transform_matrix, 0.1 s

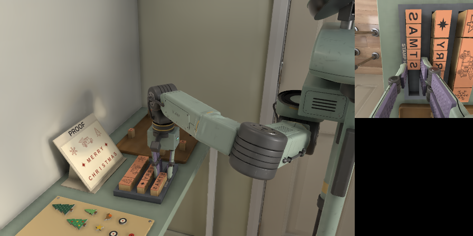R 579 148 40, 0 0 -100, 99 15 0, 23. Base. Camera 170 936 633, 38 -82 -42, -91 -42 0
matrix: -0.152 0.988 0.003 0.579 0.988 0.152 -0.001 0.148 -0.002 0.003 -1.000 0.040; gripper: 0.023
base: 0.000 0.000 0.000

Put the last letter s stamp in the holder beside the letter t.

matrix: -0.152 0.988 0.003 0.579 0.988 0.152 0.000 0.148 -0.001 0.003 -1.000 0.040; gripper: 0.036
